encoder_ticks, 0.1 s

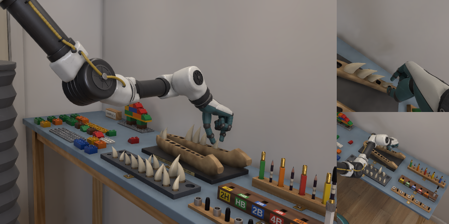R joints 27 23 61 0 -51 23, 564 -504 888, 3 -13 -99, 87 -48 9, 9, tips 15 30 124, 16 65 126, 7 43 66, -10 42 58, -22 41 53. Torso joints 448. Base. Camera -510 -860 1195, 88 43 -20, 45 -89 4
2354,2315,2740,2046,1463,2314,9,15,30,124,16,65,126,7,43,66,-10,42,58,-22,41,53,448,0,0,2048

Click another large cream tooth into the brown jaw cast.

2326,2338,2811,2014,1376,2397,11,14,29,125,15,65,126,6,43,73,-10,41,61,-21,39,58,448,0,0,2048
